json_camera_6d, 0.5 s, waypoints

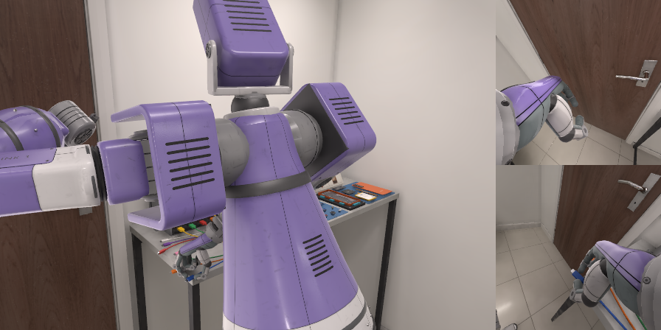R -157 320 1013, -5 100 3, -96 -6 26, 8, tips 17 30 107, 18 62 108, 7 44 67, -10 41 60. L -441 66 842, 2 81 58, 100 3 -8, 12, tips 18 -28 106, 18 -66 108, 6 -44 74, -10 -40 66. Base. Camera 1428, 1 -96 -27
{"right": {"position": [-0.157, 0.320, 1.013], "rotation": [-0.257, 0.018, -0.966, -0.965, -0.060, 0.255], "gripper": 0.008, "thumb": [0.017, 0.030, 0.107], "index": [0.018, 0.062, 0.108], "middle": [0.007, 0.044, 0.067], "ring": [-0.010, 0.041, 0.060]}, "left": {"position": [-0.441, 0.066, 0.842], "rotation": [0.087, -0.584, 0.807, 0.996, 0.032, -0.085], "gripper": 0.012, "thumb": [0.018, -0.028, 0.106], "index": [0.018, -0.066, 0.108], "middle": [0.006, -0.044, 0.074], "ring": [-0.010, -0.040, 0.066]}, "base": [0.000, 0.000, 0.000]}

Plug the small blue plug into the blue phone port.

{"right": {"position": [-0.157, 0.323, 1.016], "rotation": [-0.259, 0.019, -0.966, -0.964, -0.059, 0.258], "gripper": 0.008, "thumb": [0.018, 0.031, 0.107], "index": [0.018, 0.062, 0.108], "middle": [0.007, 0.043, 0.073], "ring": [-0.010, 0.040, 0.065]}, "left": {"position": [-0.441, 0.066, 0.843], "rotation": [0.087, -0.583, 0.807, 0.996, 0.032, -0.085], "gripper": 0.013, "thumb": [0.018, -0.027, 0.107], "index": [0.018, -0.066, 0.107], "middle": [0.006, -0.044, 0.074], "ring": [-0.010, -0.040, 0.066]}, "base": [0.000, 0.000, 0.000]}
